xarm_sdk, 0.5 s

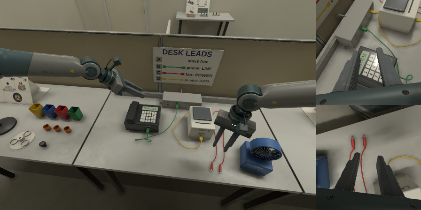R 457 -229 155, -15 7 -99, 41 91 1, 35. L 649 153 257, 35 -62 -71, -87 -49 0, 35. Base. Camera 133 9 719, 69 8 -72, 11 -99 0
right.set_servo_cartesian([456.7, -229.3, 154.7, 179.7, -9.4, 155.6])
right.set_gripper_position(232)
left.set_servo_cartesian([649.5, 152.6, 257.2, 179.9, -45.0, -60.6])
left.set_gripper_position(230)
base.move(0.0, 0.0, 0.0)

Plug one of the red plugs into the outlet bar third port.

right.set_servo_cartesian([445.3, -231.6, 103.8, 180.3, -5.1, 168.7])
left.set_servo_cartesian([652.6, 161.3, 255.0, 179.8, -45.1, -61.7])
base.move(0.1, -0.1, 0.0)
